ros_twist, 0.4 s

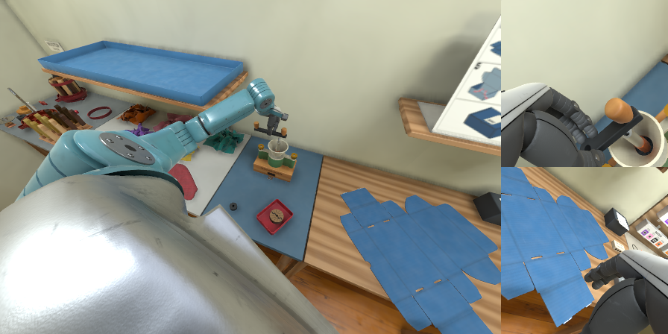R 385 -398 155, 0 0 -100, 100 0 0, 96, tips 15 -12 123, 21 106 124, 4 106 125. L 534 410 262, -1 0 -100, -93 -36 1, 17, tips 16 -31 124, 23 -60 124, 6 -66 126. Base. Head 47 50. Camera 83 56 698, 44 47 -77, 73 -68 0

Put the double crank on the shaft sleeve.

right_twist: {linear: {x: 0.000, y: 0.000, z: 0.000}, angular: {x: 0.00, y: 0.00, z: 0.00}}
right_gripper: {position: 0.096}
right_thumb: {thumb_x: 0.000, thumb_y: 0.000, thumb_z: 0.000}
right_index: {index_x: 0.000, index_y: 0.000, index_z: 0.000}
right_middle: {middle_x: 0.000, middle_y: 0.000, middle_z: 0.000}
left_twist: {linear: {x: 0.066, y: -0.048, z: -0.030}, angular: {x: 0.00, y: -0.01, z: 0.14}}
left_gripper: {position: 0.002}
left_thumb: {thumb_x: 0.000, thumb_y: 0.000, thumb_z: 0.000}
left_index: {index_x: 0.000, index_y: 0.000, index_z: 0.000}
left_middle: {middle_x: 0.000, middle_y: 0.000, middle_z: 0.000}
cmd_vel: {linear: {x: 0.000, y: 0.000}, angular: {z: 0.000}}
head: {pan: 0.00, tilt: 0.00}
